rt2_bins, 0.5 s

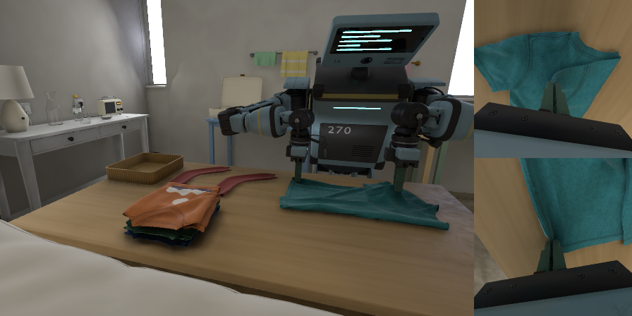R 422 -191 28, -1 -1 -100, 100 -2 -1, 3. L 501 103 59, 4 0 -100, 100 5 4, 3. Base. Camera 1346 -122 354, -92 -29 -27, -31 95 0

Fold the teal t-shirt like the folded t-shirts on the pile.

0 128 128 128 128 128 128 245 152 128 161 128 115 121 245 128 128 128
